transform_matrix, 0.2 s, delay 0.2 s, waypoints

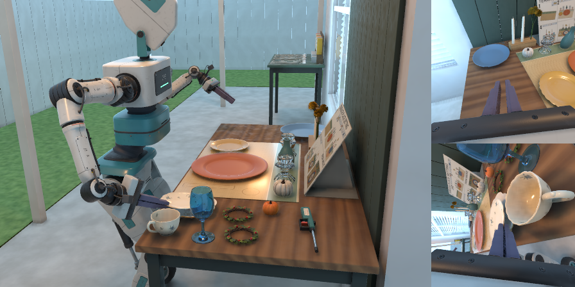R 286 -480 58, 56 69 -46, -29 -36 -89, 2. L 338 545 187, 81 -9 -57, -11 -99 0, 13. Base. Camera 734 -1699 679, -20 93 -31, 98 21 -3
right matrix: 0.773 -0.289 0.564 0.286 -0.634 -0.356 0.686 -0.480 0.003 -0.889 -0.459 0.058; gripper: 0.002
left matrix: 0.571 -0.110 0.814 0.338 -0.063 -0.994 -0.090 0.545 0.819 0.000 -0.574 0.187; gripper: 0.013
base: 0.000 0.000 0.000

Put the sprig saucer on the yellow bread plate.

right matrix: 0.874 -0.217 0.435 0.298 -0.486 -0.393 0.781 -0.408 0.002 -0.894 -0.449 0.086; gripper: 0.000
left matrix: 0.570 -0.110 0.814 0.338 -0.062 -0.994 -0.091 0.546 0.819 0.001 -0.573 0.186
